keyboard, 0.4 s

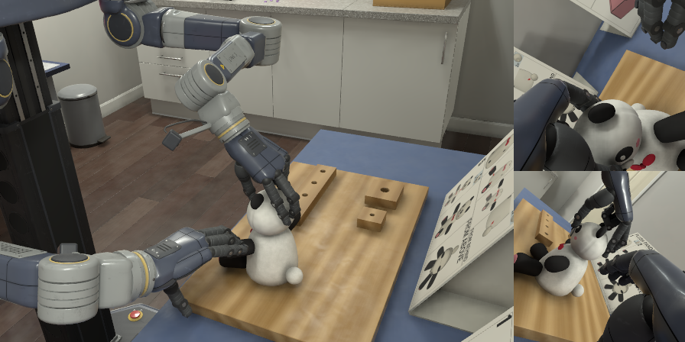R -94 508 592, 41 85 32, 56 -51 65, 96, tips 15 -12 123, 21 105 124, 4 107 126, -13 107 122, -28 105 102. L 1 483 746, 19 97 14, -69 3 73, 71, tips 15 -9 125, 23 -97 127, 5 -94 125, -10 -43 56, -22 -42 51. Base. Camera 654, -2 48 87, 100 4 0

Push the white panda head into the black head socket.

L> f5 x15
